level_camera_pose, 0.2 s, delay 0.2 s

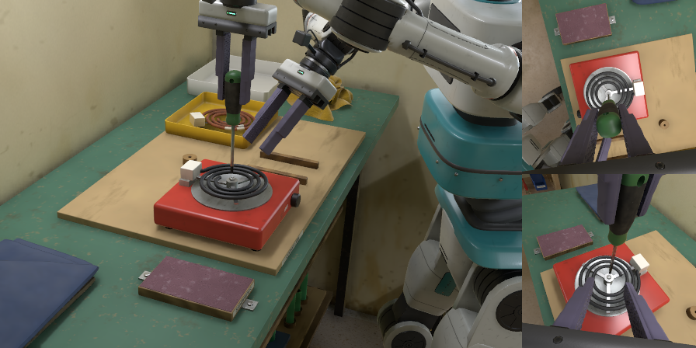R 19 549 1191, -59 71 -38, -54 0 84, 50. L -31 444 1159, -2 100 -2, -91 -1 41, 33. Base. Camera 714, 2 46 89, 100 -4 0
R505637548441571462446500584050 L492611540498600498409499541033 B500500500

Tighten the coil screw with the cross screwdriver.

L493611540500600497414499448000
